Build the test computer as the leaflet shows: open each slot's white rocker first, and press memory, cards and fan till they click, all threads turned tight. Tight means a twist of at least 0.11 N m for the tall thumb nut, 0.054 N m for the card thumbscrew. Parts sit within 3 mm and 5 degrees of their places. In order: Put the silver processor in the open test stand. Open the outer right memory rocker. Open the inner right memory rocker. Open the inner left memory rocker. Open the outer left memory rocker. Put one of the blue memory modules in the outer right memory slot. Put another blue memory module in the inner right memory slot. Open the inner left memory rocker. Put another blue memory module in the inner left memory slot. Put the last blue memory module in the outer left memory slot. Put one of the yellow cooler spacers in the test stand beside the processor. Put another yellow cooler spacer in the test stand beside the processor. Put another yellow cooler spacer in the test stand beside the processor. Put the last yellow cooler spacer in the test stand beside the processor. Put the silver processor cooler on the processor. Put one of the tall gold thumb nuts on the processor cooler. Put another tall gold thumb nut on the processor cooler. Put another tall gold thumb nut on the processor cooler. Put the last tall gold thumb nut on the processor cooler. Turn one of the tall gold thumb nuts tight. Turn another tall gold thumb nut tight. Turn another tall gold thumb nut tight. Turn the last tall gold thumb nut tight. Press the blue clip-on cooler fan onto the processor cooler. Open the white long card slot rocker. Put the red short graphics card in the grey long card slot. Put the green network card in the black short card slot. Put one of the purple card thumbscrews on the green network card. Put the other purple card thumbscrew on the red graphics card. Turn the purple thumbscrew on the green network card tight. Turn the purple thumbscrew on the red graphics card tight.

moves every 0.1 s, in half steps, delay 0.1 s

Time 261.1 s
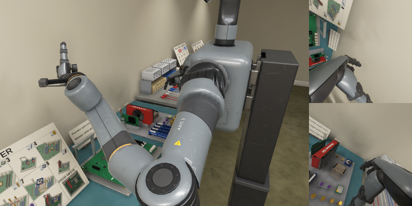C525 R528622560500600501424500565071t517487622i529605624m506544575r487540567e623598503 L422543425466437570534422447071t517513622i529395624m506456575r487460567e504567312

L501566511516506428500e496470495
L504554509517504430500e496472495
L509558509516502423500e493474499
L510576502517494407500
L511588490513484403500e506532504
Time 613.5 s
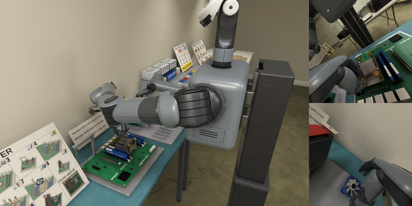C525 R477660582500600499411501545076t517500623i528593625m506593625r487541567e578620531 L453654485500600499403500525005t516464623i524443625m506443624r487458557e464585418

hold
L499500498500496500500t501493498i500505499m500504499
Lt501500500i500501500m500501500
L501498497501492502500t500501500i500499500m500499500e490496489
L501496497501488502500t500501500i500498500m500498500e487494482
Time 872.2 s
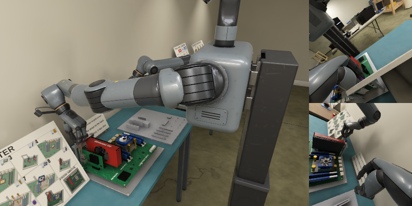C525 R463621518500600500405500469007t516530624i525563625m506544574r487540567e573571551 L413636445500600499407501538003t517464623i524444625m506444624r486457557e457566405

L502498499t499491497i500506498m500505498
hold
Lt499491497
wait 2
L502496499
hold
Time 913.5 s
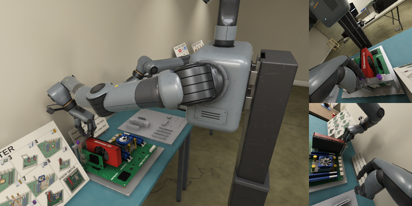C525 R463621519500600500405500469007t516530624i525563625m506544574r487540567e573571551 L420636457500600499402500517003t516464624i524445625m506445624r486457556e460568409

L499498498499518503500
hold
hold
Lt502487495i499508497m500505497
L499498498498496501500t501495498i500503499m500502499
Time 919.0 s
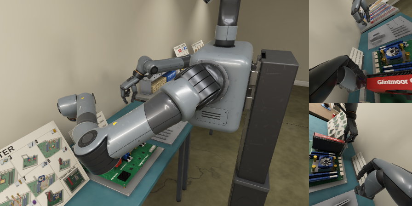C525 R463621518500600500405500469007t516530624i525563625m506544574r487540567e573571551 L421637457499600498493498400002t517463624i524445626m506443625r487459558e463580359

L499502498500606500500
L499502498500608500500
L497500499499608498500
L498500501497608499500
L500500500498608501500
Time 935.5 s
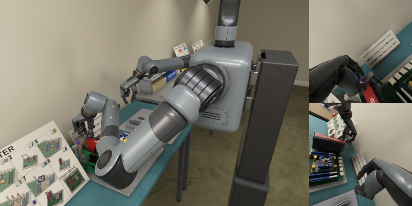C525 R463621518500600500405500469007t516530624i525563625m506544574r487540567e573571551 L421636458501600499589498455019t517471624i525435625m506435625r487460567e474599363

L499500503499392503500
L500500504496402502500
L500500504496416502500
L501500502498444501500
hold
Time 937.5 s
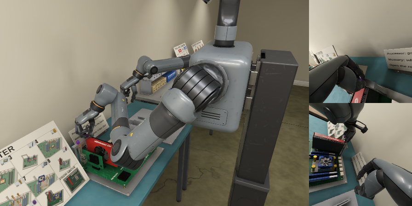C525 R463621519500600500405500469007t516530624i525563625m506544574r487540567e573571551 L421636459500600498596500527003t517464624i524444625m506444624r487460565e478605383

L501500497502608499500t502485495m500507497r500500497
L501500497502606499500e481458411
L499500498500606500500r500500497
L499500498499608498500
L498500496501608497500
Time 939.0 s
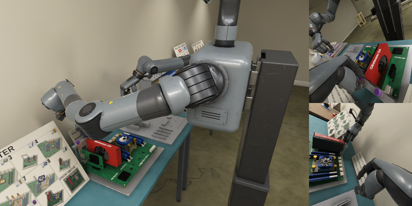C525 R463621518500600500405500469007t516530624i525563625m506544574r487540567e573571551 L420637457500600500410500457003t517463623i524444625m506444625r486458556e456574388

L500498500498600501500
L500498500497586499500
L500496500497554499500
L502496499496522502500
hold
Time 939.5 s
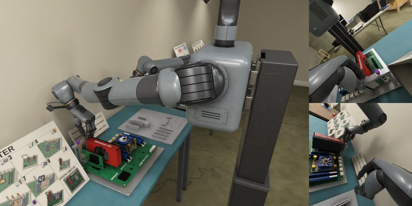C525 R463621519500600500405500469007t516530624i525563625m506544574r487540567e573571551 L420636458501600500407501536003t518463623i524444625m506444624r486458556e463567416

hold
L501498497500498500500t500487495i499508497m500506497r500499500
L501496497500496500500t500494498i500504499m500503499
L501496497500494500500t500501500i500499500m500499500r500501500
L499496498500490500500r500501500
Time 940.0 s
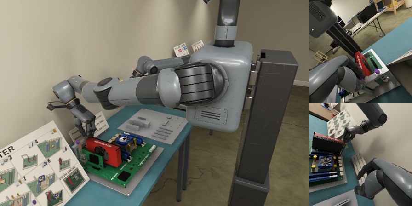C525 R463621519500600500405500469007t516530624i525563625m506544574r487540567e573571551 L420636457500600499407500536003t518464623i524444625m506444624r486457556e462567415

L499496498500484500500t500501500i500498500m500498500
L502496499500472500500t500502500i500498500m500498500
L502498499500440500500t500504500i500496500m500497500e476514432
L501500497500410500500t500507500i501493500m500494500r500501505
L500502496500398500500t499505500r500501507
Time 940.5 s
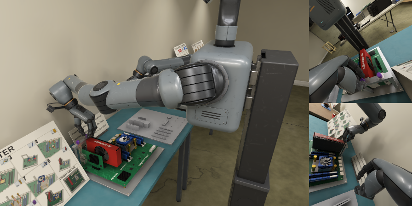C525 R463621519500600500405500469007t516530624i525563625m506544574r487540567e573571551 L420636458500600499400500510010t518467624i525441625m506441625r487458556e459569407

L501500497502394499500t499502500i500497500r500501508e492536370
L504498498503394501500r500501505
L504498500503394501500r500500503
L504500503503394501500r500500502
L503502501502394499500
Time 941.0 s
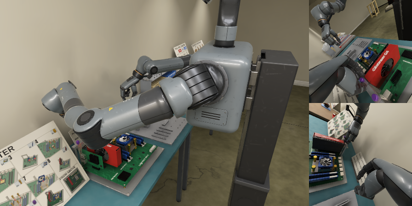C525 R463621518500600500405500469007t516530624i525563625m506544574r487540567e573571551 L420636457499600498437498423019t517471624i525435625m506435625r487460565e458578374

L503502501503396501500
L504500503503398501500e541536442
L504498503503400501500
L502500504504400503500e542558491
L501500506502398504500
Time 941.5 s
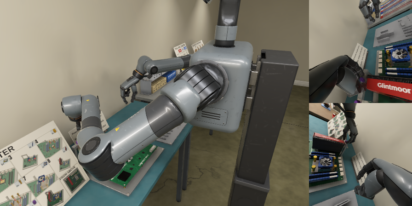C525 R463621518500600500405500469007t516530624i525563625m506544574r487540567e573571551 L421636457501600497529497404019t517471624i525436625m506435625r487460566e467586355

L500500504501396502500
L500500504501404502500
L500502504499418503500
L501500502499450503500
L501500502499482503500
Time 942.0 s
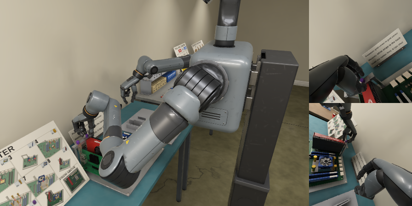C525 R463621518500600500405500469007t516530624i525563625m506544574r487540567e573571551 L421636458501600499593499463019t517471624i525435625m506435625r487460566e475601365

L500502500498496501500
hold
hold
hold
Lt500498500i500503500m500503500
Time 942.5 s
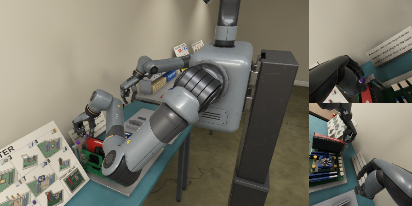C525 R463621518500600500405500469007t516530624i525563625m506544574r487540567e573571551 L421636458500600499596500471019t517471624i525436625m506435625r487460566e476602367

L502502499t500495500i499506500m500506500
L502504499500502500500t500495500i499506500
L502502499500506500500t500495500i499507500m500506500
L500502500500512500500t500495500i499507500m500506500
L500500500500522500500t500495500i500502499m500506499
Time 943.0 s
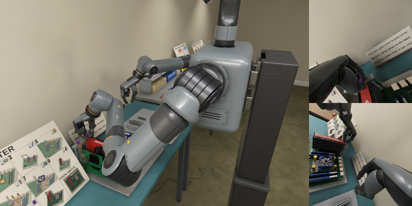C525 R463621518500600500405500469007t516530624i525563625m506544574r487540567e573571551 L421637458500600499595500469008t517466624i525441625m506441625r487460566e476602366

L502500499500538500500t500496498i500504498m500503498
L501502497500552500500t502487495i499508496m500505496r500500498
L501500497500560500500t502482493i499511496m500508495r500500497e483466461
L501500497500562500500t502481493i499512496m500508496
L499498498500562500500t501480492i499513495m500509496r500500497
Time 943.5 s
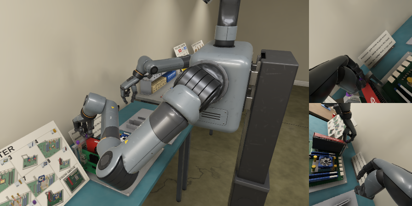C525 R463621518500600500405500469007t516530624i525563625m506544574r487540567e573571551 L421637458499600498576499435003t518463623i524444625m506445624r487460565e474596359

L500498500499560498500t500480492i499514495r500500497
L500498500499560498500
L502498499502562499500t498483493i499513495m500507496r500500497
L501500497502562499500t497487495i499511496m500505497
L502500499500562500500r500499497
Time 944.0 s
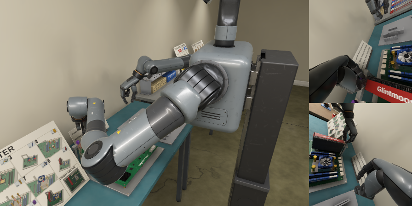C525 R463621518500600500405500469007t516530624i525563625m506544574r487540567e573571551 L421637458500600499528499404001t520463623i524443625m506446624r487460561e467586355

L502500499498562501500t497485494i499513495m500505497
L502500499497560499500t496487495i499512495m500504498r500499498
L502500499499554498500t496485494i499514495r500499499
L504498498500546500500t496483493i499515494m500504498r500499499
L504498500500526500500t497480492i499517493m500504497r500499499
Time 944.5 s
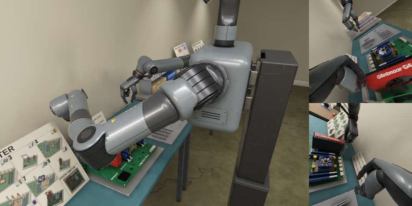C525 R463621518500600500405500469007t516530624i525563625m506544574r487540567e573571551 L421637457500600499473499404001t519463623i524442625m506448623r487458557e462581363

L504498500498510501500
Lm500503498
Lt497481492
L504498500500500500500t497486494i499513495m500503498
L504498500500498500500t499495498i500505498m500501499
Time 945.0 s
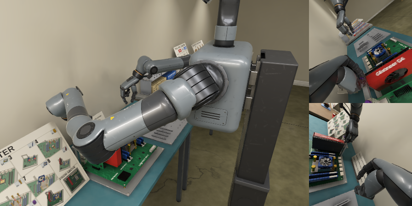C525 R463621518500600500405500469007t516530624i525563625m506544574r487540567e573571551 L420637457500600499462499408000t519462623i524442626m506448623r486457556e460580365

L504498500498496501500t500501500i500499500m500499500
L505498502498494501500t500501500i500499500m500498500
L505496502500490500500t500502500i500498500m500497500
L506496499501482502500t500502500i500498500m500496500
L506494499501470502500t499506500i501493500m500491501r500501502
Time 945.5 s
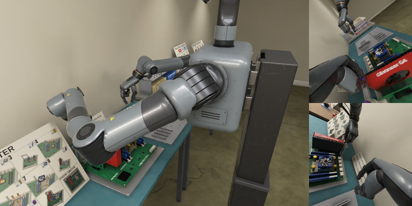C525 R463621518500600500405500469007t516530624i525563625m506544574r487540567e573571551 L420637457500600499468499405005t519465623i525439626m506446623r486457556e461580364

L504498500498442501500t498508500i501494499m500489501r500501505
L502500499498412501500t498506500i500497499m500489500r500503506e537538457
L500498500501398502500t498502500m500495500r500502506
L502496504504396503500i500501500m500500501r500501505e545560487
L500496504502396504500m500502501r500500504
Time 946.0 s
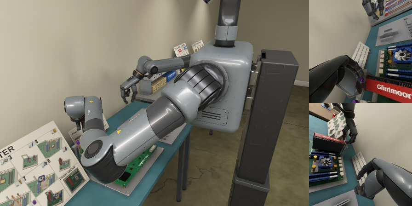C525 R463621518500600500405500469007t516530624i525563625m506544574r487540567e573571551 L421637457501600497536497407021t517472623i525434625m506433624r487460563e468587356

L498498505502394504500t500499501
L498496505502402504500
L499498503502416504500
L500498500499446503500
L500498500499478503500
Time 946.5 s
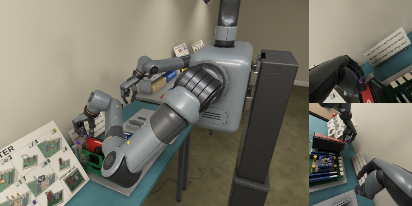C525 R463621519500600500405500469007t516530624i525563625m506544574r487540567e573571551 L421636458501600499594499466019t517471624i525435625m506435625r487460566e476601365

hold
hold
hold
hold
L501500502t500495500i500505500m500505500
Lt500494500
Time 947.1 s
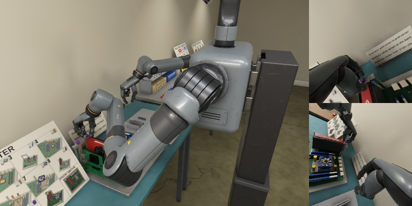C525 R463621518500600500405500469007t516530624i525563625m506544574r487540567e573571551 L421636458500600498596500470019t517471624i525435625m506435625r487460566e477602367

L500502500500502500500t500494500i499506500m500505500
L500502500500506500500t500494500i499506500m500506500
L500502500500512500500t500498500i499506500m500505500
L500500500500522500500t500500499i500503500m500503500
L501502497500538500500t501489496i500504498m500504497r500500499
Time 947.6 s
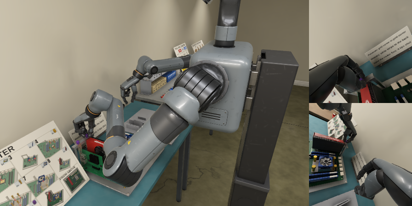C525 R463621518500600500405500469007t516530624i525563625m506544574r487540567e573571551 L421636459500600498594500466006t517465624i524442625m506442625r487460566e476602366

L501502497502554499500t502480493i499508497m500507496r500500497
L501500497502562499500t503474490i499511495m500510494
L499500498500562500500t502476490r500500497e479460466
L500500500500562500500t501478491i499512495r500500497
L498498501501564497500i499513495r500500497
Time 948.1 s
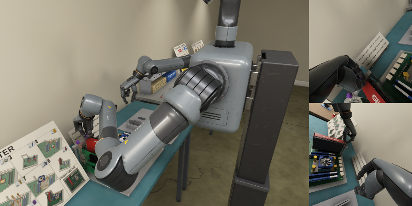C525 R463621518500600500405500469007t516530624i525563625m506544574r487540567e573571551 L421637458499600498567499426002t519461623i524443625m506444624r487460563e473595357

L499498503501564497500t498480491r500500497
L501498502500562500500
L501498502500554500500t496480491i499514494m500507496r500499497
L501498502500544500500
L504498503500528500500t494481492i499515494m500505497
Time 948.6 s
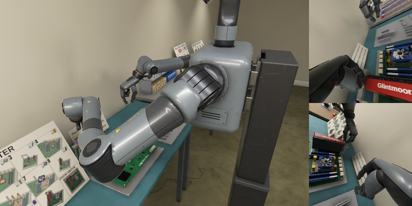C525 R463621518500600500405500469007t516530624i525563625m506544574r487540567e573571551 L421637457500600499517499401000t522460623i525442625m506447623r487460559e466585356

Lt493482492r500499499
hold
Lt491482492r500499499
Lt493486494i499512495m500503498
Lt497495499i500504499m500501500
Lt500501500i500499500m500499500r500501501
Lt500501500i500499500m500498500
Lt499502500i500498500m500497500
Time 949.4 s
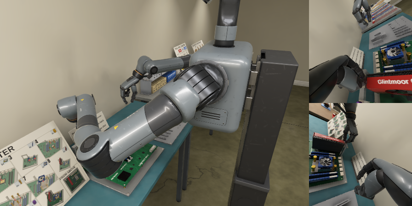C525 R463621518500600500405500469007t516530624i525563625m506544574r487540567e573571551 L421637457500600499505499400001t524461623i525440625m506447623r487458557e465584357

Lt499502500i500498500m500496500
Lt498506500i501494500m500491501r500500501
Lt495514500i501490500m500484501r500501505
Lt494514500i501492500m500483501r500501506
L499500498t496509500m500491501r500501506
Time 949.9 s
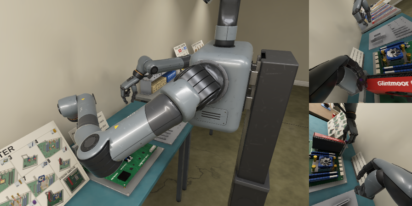C525 R463621519500600500405500469007t516530624i525563625m506544574r487540567e573571551 L421637458500600499504499400021t521471623i525432625m506434624r487460560e465584357

Lt498503500m500498500r500500504
Lt499500500m500502500r500500503
hold
Le515530508
Le530558521
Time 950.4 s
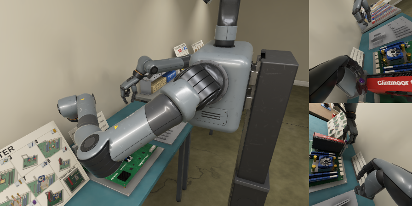C525 R463621518500600500405500469007t516530624i525563625m506544574r487540567e573571551 L421637458500600499504499400030t517477623i526430625m506430624r487460566e465584357

Le536566529
L497500499e540562536
Le541560542
L499500498e542554549
Le544550554
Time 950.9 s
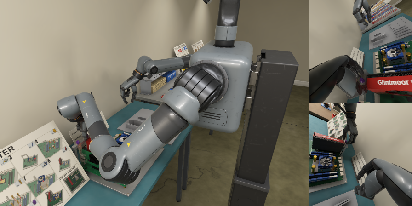C525 R463621518500600500405500469007t516530624i525563625m506544574r487540567e573571551 L421637458500600499504499400030t517477623i526430625m506430624r487460566e475600366

L500500500e542544559
L500502500e542536564
Le541528567
L500500500e540522569
L499496498e532514560
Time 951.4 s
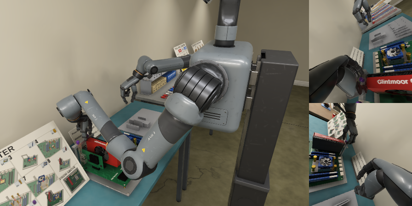C525 R463621518500600500405500469007t516530624i525563625m506544574r487540567e573571551 L421637458501600500504500400030t517477623i526430625m506430624r487460566e487611382

L500478500e507500523
L501462497498498501500e485492487
L505462488498494501500e484494468
L513470480500492500500e497502462
L522478472500490500500e515510466
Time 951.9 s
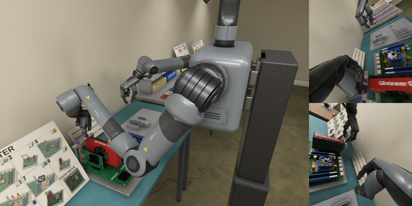C525 R463621518500600500405500469007t516530624i525563625m506544574r487540567e573571551 L422630456500600499507499400030t517477623i526430625m506430624r487460566e488612386

L529482459500486500500
L539482443500480500500
L546482431500478500500
L551484422500476500500
L555484417499474498500
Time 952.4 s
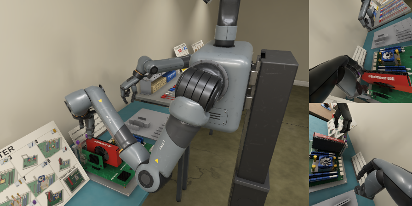C525 R463621518500600500405500469007t516530624i525563625m506544574r487540567e573571551 L432625442499600499524499403030t517477623i526430625m506430624r487460566e498617376

L555486417499472498500
L554486418499474498500e577514467
L553486421499474498500e577510471
L548488430499478498500e570504479
L533490448500484500500e554504501
